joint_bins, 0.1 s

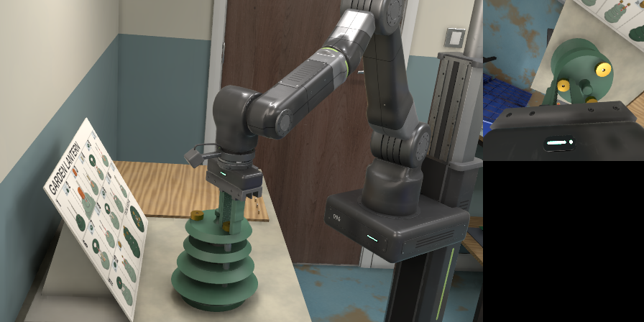R joints -17 46 65 0 69 13, 645 109 995, -1 0 -100, 6 -100 0, 22. Torso joints 483. Base. Camera 1224 917 1478, -56 -76 -34, -82 56 9

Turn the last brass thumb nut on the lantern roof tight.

128 128 128 128 128 171 1 128 128 128 128
